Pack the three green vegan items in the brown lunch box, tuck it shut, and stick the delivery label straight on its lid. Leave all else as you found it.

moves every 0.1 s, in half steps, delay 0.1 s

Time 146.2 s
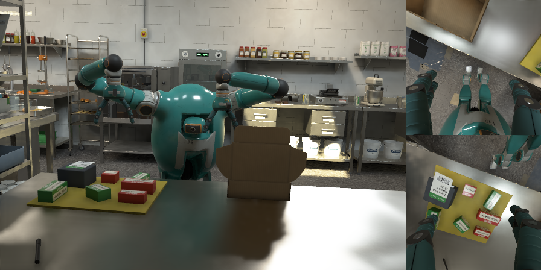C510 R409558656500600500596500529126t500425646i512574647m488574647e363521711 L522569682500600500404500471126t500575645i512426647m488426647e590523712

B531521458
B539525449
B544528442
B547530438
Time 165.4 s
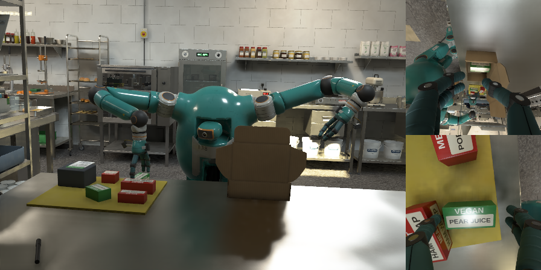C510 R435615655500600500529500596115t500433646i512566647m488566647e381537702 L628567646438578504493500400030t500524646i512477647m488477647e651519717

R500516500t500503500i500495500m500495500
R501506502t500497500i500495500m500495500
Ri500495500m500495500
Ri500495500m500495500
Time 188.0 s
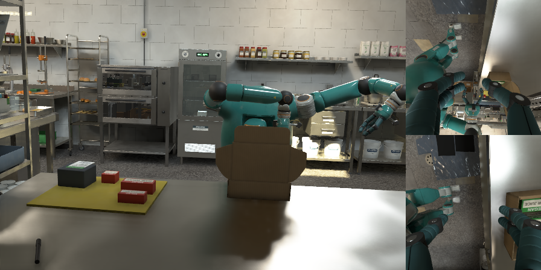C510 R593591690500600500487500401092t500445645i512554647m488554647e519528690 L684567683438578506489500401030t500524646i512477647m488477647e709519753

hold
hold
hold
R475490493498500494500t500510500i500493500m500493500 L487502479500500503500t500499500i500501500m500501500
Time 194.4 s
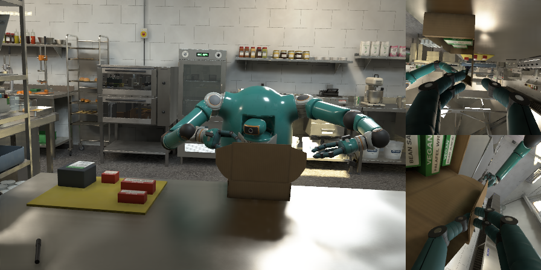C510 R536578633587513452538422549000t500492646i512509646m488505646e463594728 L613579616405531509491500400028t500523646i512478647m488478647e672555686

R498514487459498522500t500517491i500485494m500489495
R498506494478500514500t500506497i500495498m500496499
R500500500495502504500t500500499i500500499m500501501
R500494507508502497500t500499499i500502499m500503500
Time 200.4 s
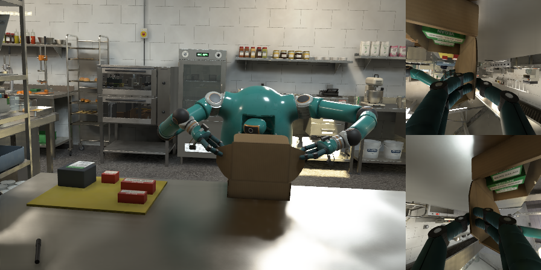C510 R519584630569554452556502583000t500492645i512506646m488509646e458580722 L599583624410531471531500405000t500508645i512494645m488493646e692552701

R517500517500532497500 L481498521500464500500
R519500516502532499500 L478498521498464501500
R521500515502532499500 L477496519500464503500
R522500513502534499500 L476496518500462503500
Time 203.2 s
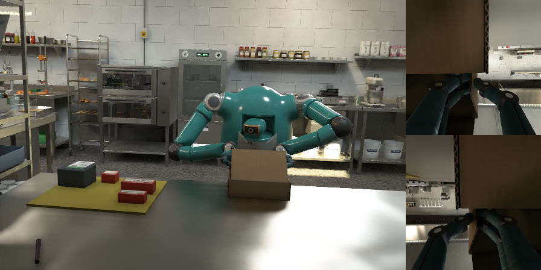C510 R534603652498507400600508499000t500493645i512510648m488506645e470611743 L588602650487507401599490487000t500508645i512491647m488495645e656562681

R503508498 L493502498500502500500
hold
Li500516492m500506498
Rt500511495i500486493m500497499
R498506501507500502500t500504499i500495498m500499500
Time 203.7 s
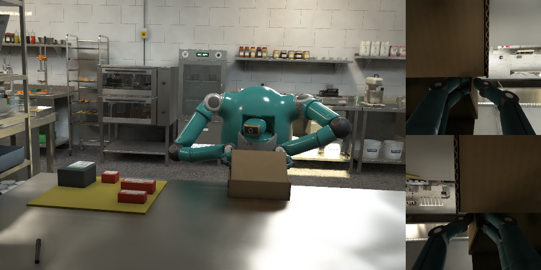C510 R534603653498506400600509499000t500493645i512510647m488506645e470612744 L588603650487506401599491487000t500508645i512491647m488495645e655563680

R494504505507498502500t500499500i500501500m500501500
R493502515504496502500t500498500i500502500m500502500
R493500525504492502500t500498499i500504500m500503500
R489498533501486502500t500497499i500505500m500504500
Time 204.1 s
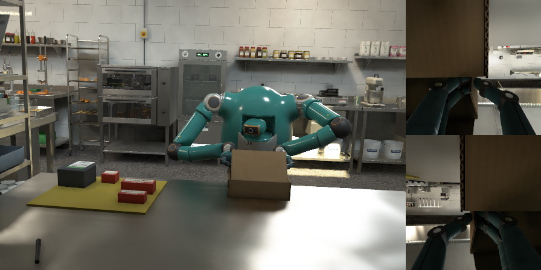C510 R533604654500508400600509500002t500489646i512510648m488507645e468611745 L588603650487506401599491487000t500508645i512491647m488494645e655563680

R483498535500480500500t500488499i500512499m500513500
R470500530500472500500t500479499i500518499m500521501
R454500521500464500500t500475500i500523499m500527501
R436500514498458501500t500474500i500526500m500529501 Li500517491m500505498
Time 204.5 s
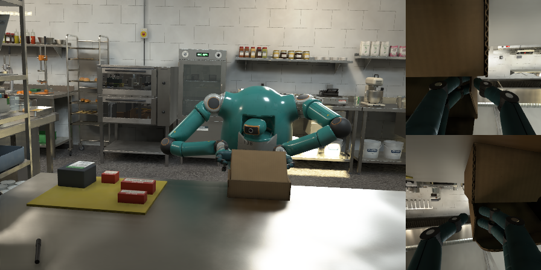C510 R530603661514509401598509515025t500478645i512521647m488518646e456603753 L588603650487506401599491487000t500507645i512491647m488494645e655563680

R429496505498456501500t500476501i500525500m500526501e421384565
R437486492497458502500t500484500m500517500e452414550
R455472479495460506500e480462537
R476452470500454510500
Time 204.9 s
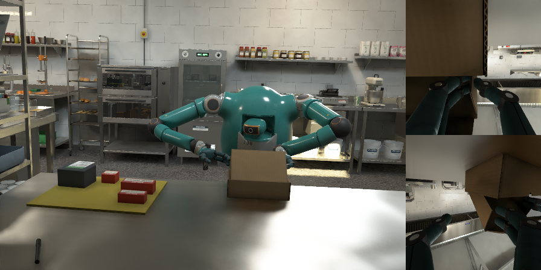C510 R517601663544508410589511544084t500449646i512550647m488550647e440581766 L588602650487506401599491487000t500507645i512491647m488494645e655563680

R494434465504446512500
R521426467512444516500
R544430473521448522500e499434400
R560436476527454530500e509432387
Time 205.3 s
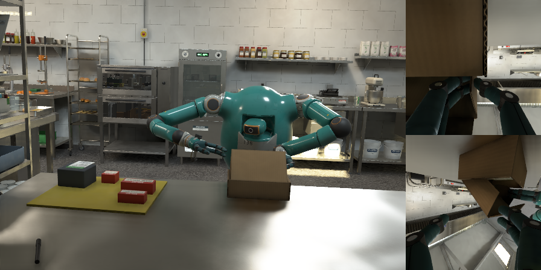C510 R516589657572516432566515574089t500446645i512553647m488552647e439576761 L588602650487506401599491487000t500508645i512491647m488494645e655563680

R563452481532462536500e527452384
R565460484532466541500e547468374
R568466485531468546500e565472366
R571478485532468551500e582456361
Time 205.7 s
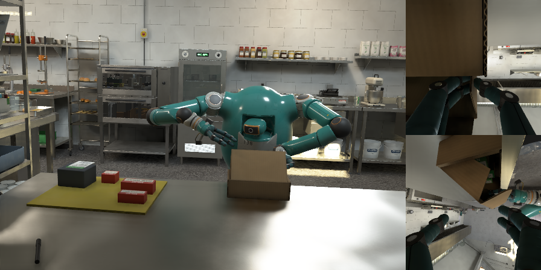C510 R529577652580546462538509592089t500446645i512553647m488552647e444565736 L588602650487506401599491487000t500508645i512491647m488494645e655563680

R569486489529470553500 Li500518490m500505499
R569496492523472552500
R571512495519476546500
R569528497514482532500
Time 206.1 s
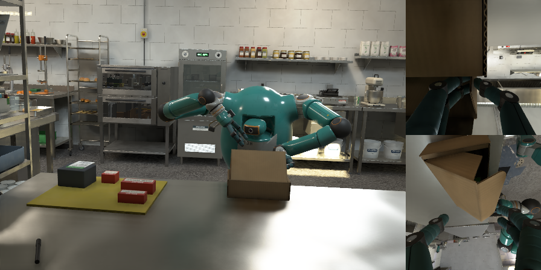C510 R544575650562578493516497599089t500446645i512553647m488552647e463554708 L588603650487506401599491487000t500507645i512491647m488494645e655563680

R553536498506492515500
R533534501
R514520502
hold
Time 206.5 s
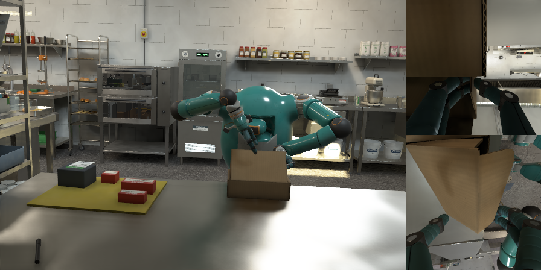C510 R555582650550587503508492599089t500446645i512553647m488552647e476552699 L588603650487506401599491487000t500508645i512491647m488494646e655563680

hold
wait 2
R499500498
R496500498
hold
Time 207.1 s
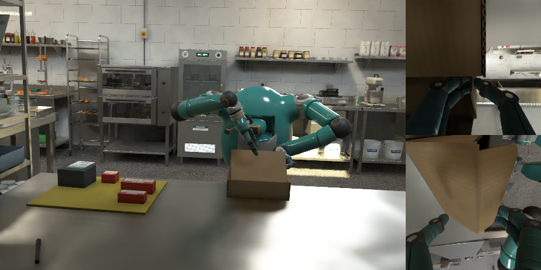C510 R556583650550586503509492599089t500446645i512553647m488552647e476552699 L588603650487506401599491487000t500507645i512491647m488494646e655563680

hold
hold
R502508506t500501500i500499500m500499500 Lt500487494i500518490m500504499
R504518512503500500500t500502500i500497500m500498500
R506524515t500506500i500498500
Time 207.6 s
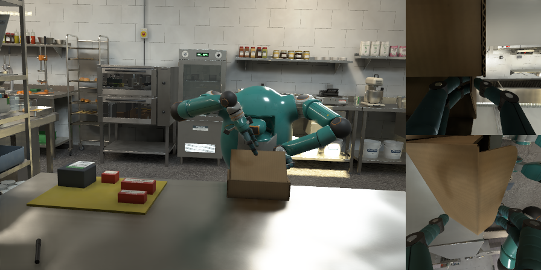C510 R556583650550586503509492599089t500446645i512553647m488552647e476553699 L588603650487506401599491487000t500507645i512491647m488494646e655563680

R508524514t500501500i500498500 Lt500490496i500514493m500503499
R507522510502500499500t500503500i500498500m500497500 L497502500503502498500t500497499i500505498m500501500
R508518504t500498500i500500499m500500499 L502500503506502498500t500501500i500499500m500499500
R506512501500500500500t500499500i500499500m500500499 L503498515504506499500t500502500i500498500m500498500
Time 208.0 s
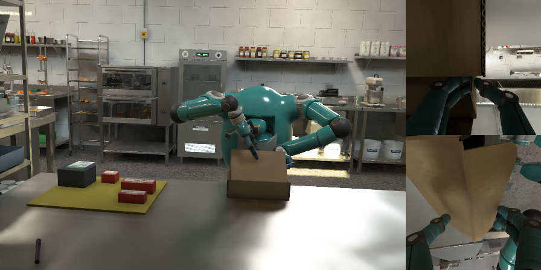C510 R557588653550586504509490599083t500450645i512551647m488550647e475555700 L588603650487507401599491487000t500508645i512491647m488494646e656563680

R502506503496500501500i500501500m500501500 L504496526502510499500t500502499i500496500m500497500
R501504504 L510496535500516500500t500503499i500495500m500495500
R500506503496500501500i500499500 L518496534500522500500m500496500
R500506503493500500500t500501500m500499500 L532498526500528500500m500496500e564458523
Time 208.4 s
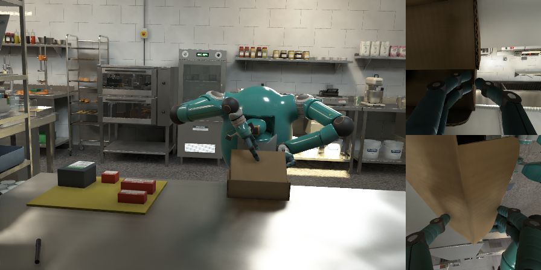C510 R558590654550586502509492599085t500448645i512551646m488551646e475556700 L590602655480509402597490479005t500512645i512488647m488491646e660561681

R500506503493500500500 L546498516498536501500t500501500e586438536
R500508500488500501500t500507500i500495500m500495500 L562498507498542501500t500501501e613426563
R502512499486500501500 L570498498500544500500t500501501m500499500e632430597
R500510500484500502500m500496500 L567484480500546500500e625432617
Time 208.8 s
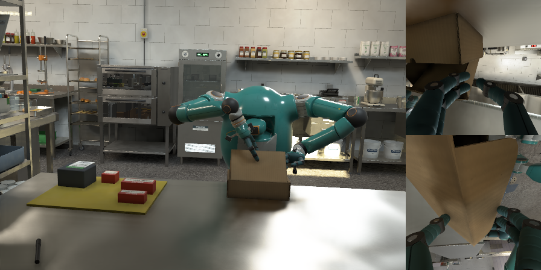C510 R558591654550587497509498600082t500450645i512550646m488549646e473557701 L599602659456508410589491456010t500514645i512486647m488487646e678550689

R499510498486500501500t500505500i500495500m500497500 L556478469502544499500t500501500e596442611
R500510497486500501500t500505500i500495500m500497500 L547476466500538497500e559458584
R499508496486500501500t500505500i500494500 L538480470500532497500
R499508496486500501500t500504500i500493500m500497500 L525488480500520497500
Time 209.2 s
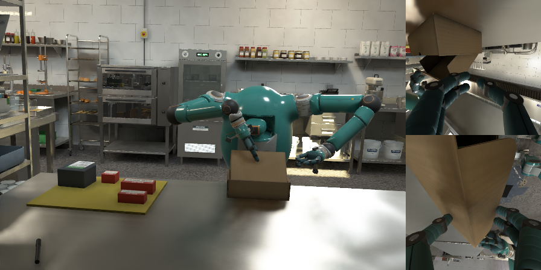C510 R558593653549586487509510599075t500454645i512548646m488545646e470557703 L611597653431508428572491431012t500515645i512486647m488487646e699537711

R499508496486500501500t500506500i500493500m500496500 L513492488500512500500
R499508496486500501500i500493500m500496500 L505496494
R499508496487500499500t500505500i500493500m500496500 L500498497500502500500
R500508497488500501500t500505500i500493500m500496500
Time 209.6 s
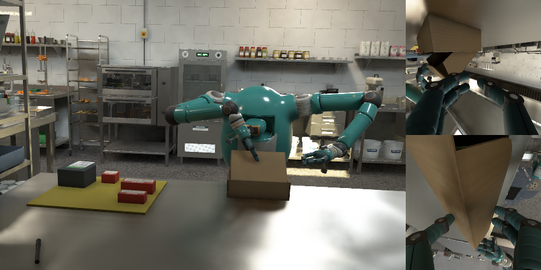C510 R558594652548585477509521597067t500458645i512544646m488541646e468558705 L614595651424509436564491423012t500515645i512486647m488486646e702535715

R500508497488500501500t500505500i500493500m500496500
R499508496488500501500t500505500i500493500
R499508496490500500500t500505500i500493500m500497500
Rt500505500i500493500m500497500
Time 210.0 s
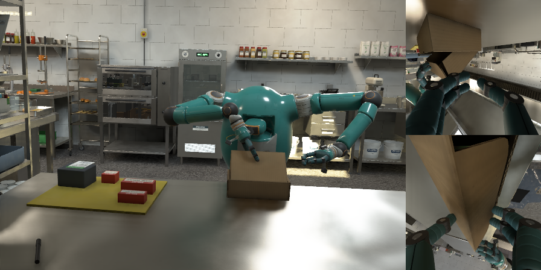C510 R558595651548582469508530595060t500461645i512540646m488537646e467559706 L614595651424509436563490423012t500515645i512486647m488486646e702535715

R499504498498500501500
hold
hold
hold
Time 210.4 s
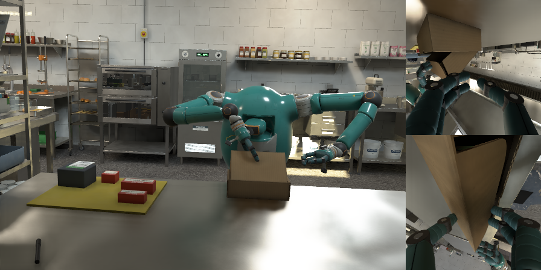C510 R558595651547582467508533594057t500463645i512539647m488534646e466560706 L614595651424509436563490423012t500515645i512486647m488486646e702535715

hold
L499500498
Ri500494499
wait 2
R500506500500500500500
R500510500496500501500t500504500
R500514503493500500500
R501514504493500500500
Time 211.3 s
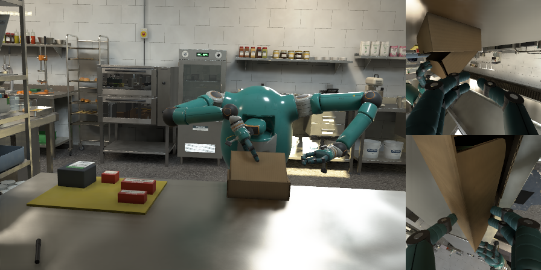C510 R558596651547581465508535593056t500463645i512538646m488534646e466560707 L614595650424509436563490423012t500515645i512486647m488486646e702535715

R501514504493500500500
R501514504
R501514504
R499514506503500500500
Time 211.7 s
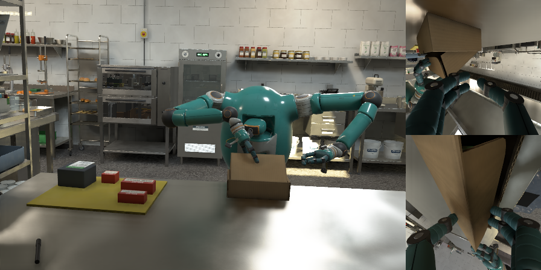C510 R558598652547579461508540591055t500464645i512538646m488534646e465562708 L614595651424509436563490423012t500515645i512486647m488486646e702535715

R499514506508500501500
R499512506513500501500
R501510504517500500500
R501510504522500499500t500502500i500497500
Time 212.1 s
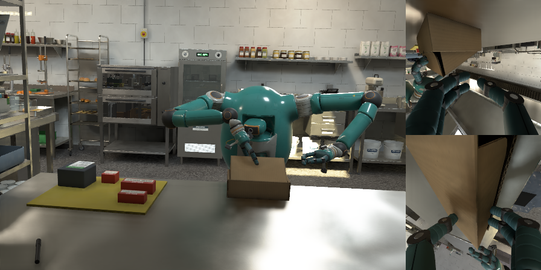C510 R558600654547581464508536593055t500463645i512537646m488534646e465563708 L614595651424509436563490423012t500515645i512486647m488486646e702535715

R500508507526500498500t500501500i500499500
R501508509530500498500i500502500
R500506507533500498500t500499500i500504500m500501500
R500508507534500500500t500499500i500504500m500503500
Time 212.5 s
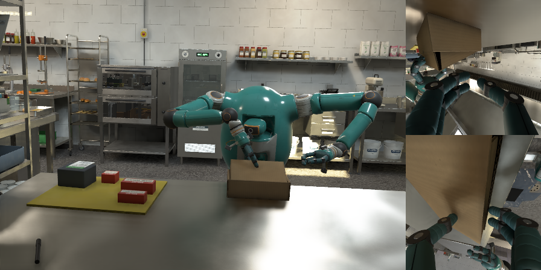C510 R558602655549585479508520598055t500462645i512536646m488534646e467563706 L614595650424509436563490423012t500515645i512486647m488486646e702535715

R500508507533500498500t500501500i500501500m500501500
R501510509532500499500t500498500i500503500m500505500
R501510509527500500500t500498500i500503500
R500510507522500499500t500495500i500505500m500508500
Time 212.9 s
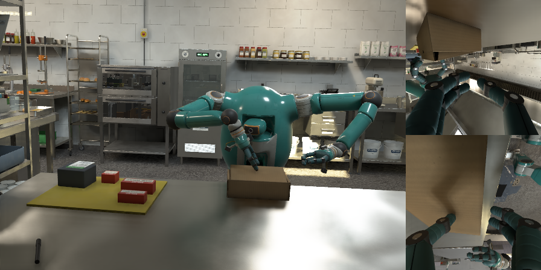C510 R558603657550586498509497600061t500459645i512539646m488536646e471563704 L614595650424509436563490423012t500515645i512486647m488486646e702535715

R500510507514500499500t500497500m500505500
R500508507510500500500t500495500i500506500m500507500
R500506507507500500500t500495500
hold
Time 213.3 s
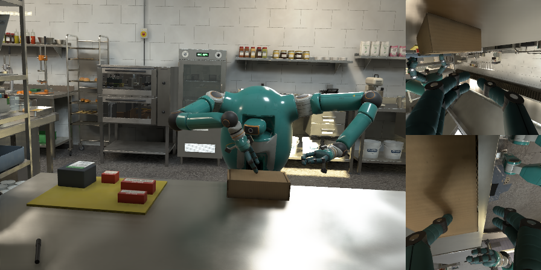C510 R558604659551586507509487599074t500452645i512544646m488543647e473564703 L614595650424509436563490423012t500515645i512486647m488486646e702535715

hold
R500504500503500500500
Rt500500501
Rt500501500
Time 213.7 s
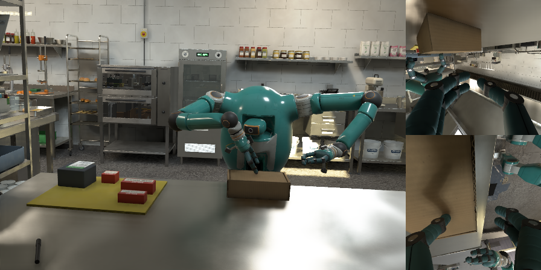C510 R558605660551586508509485599080t500450645i512547646m488547646e473564703 L614595650424509436563490423012t500515645i512486647m488486646e702535715

hold
R500500500502500499500t500504500i500496500m500496500 L500500500501498502500t500497500i500504500m500503500
R490488503493504490500t500513500i500488500m500488500 L499496498512494506500t500495500i500505500m500504500
R476474505482510479500i500487500m500488500 L497492500525488514500t500495500i500506500m500504500
R446466507472512471500t500510500i500488500m500488500 L497484500537482523500t500495500i500506500m500505500
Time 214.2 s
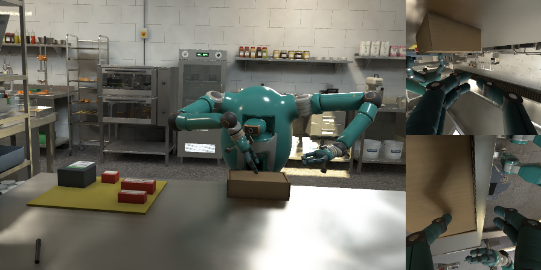C510 R558604660553584506509487599071t500454646i512543646m488543647e471565704 L614595650425510435565494424007t500513645i512488647m488488646e702535715

R415466510468510469500t500511500i500488500m500488500 L497482500547476530500t500495500i500506500m500505500
R398470510468508474500t500511500i500488500m500488500 L495482496550472535500t500495500m500505500
R395478509473504480500t500512500i500489500m500488500 L495486494550472535500t500498499i500502499m500501499
R395484509477502485500t500510500i500496500m500495500 L496486491549470533500t500494497i500506497m500505498e495480496
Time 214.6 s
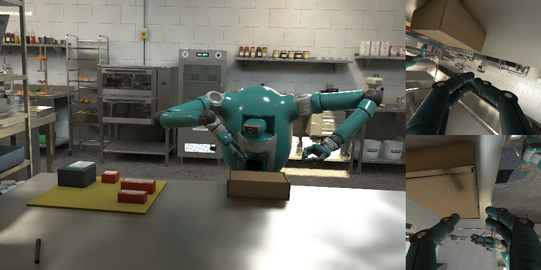C510 R542597661568571483516508598042t500469646i512528646m488528647e451566724 L613591650434518427574531440000t500507646i512495647m488494647e703532718

R394486508479502491500t500505500i500496500m500496500 L496486491550470535500t500489494i500510495m500509496e492476493
R391488507481504494500i500499500 L492486489550470535500t500486493i500512495m500511496e490478490
R393490509482502496500t500505498i500495499m500494499e481486551 L493488488549468536500t500492497i500507498m500506498e486478488
R393494509482502499500t500502500i500500501m500499500e473476574 L492490486548466535500t500499500i500501500m500500501
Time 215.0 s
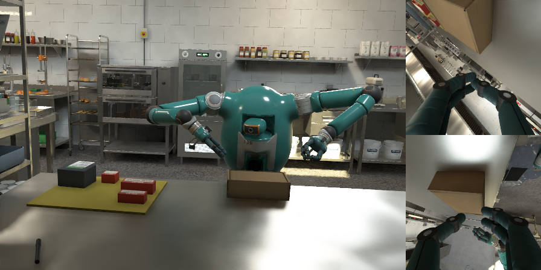C510 R519593664573562471519523595027t500477646i512522646m488521647e440563745 L612589648444530423570566475000t500504644i512498645m488497645e701528717

R393494509483504500500t500506499i500497500m500496499 L493492483548466535500
R393488506482504503500t500499501i500500501m500501501 L491486484546466536500t500499500
R393498509485502506500m500501500 L493494483546464536500i500501499m500500499
R394496508486504508500 L491494481545462534500m500501499
